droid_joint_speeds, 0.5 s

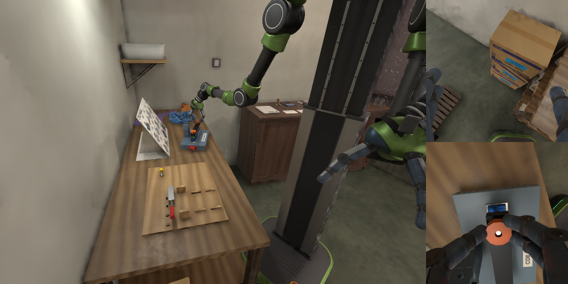R joints 96 19 73 31 -67 127, 71 -776 122, 0 0 -100, -66 75 0, 19, tips 0 -19 144, 12 15 145, -12 19 146. L joints 18 -2 138 52 -104 85, 501 239 382, 64 0 -77, 0 -100 0, 126, tips 0 75 145, 12 -74 147, -12 -74 147. Torso joints 769. Base. Camera 889 239 618, -62 -64 -45, -73 69 2

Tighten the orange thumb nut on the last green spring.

[0.00, 0.00, -0.01, 0.00, 0.00, 0.00, 0.81, 0.000, -0.069, 0.033, 0.000, 0.045, 0.019, 0.000, 0.059, 0.025, 0.00, 0.00, 0.00, 0.00, 0.00, 0.00, 0.00, 0.000, 0.000, 0.000, 0.000, 0.000, 0.000, 0.000, 0.000, 0.000, 0.000, 0.000, 0.000, 0.000]
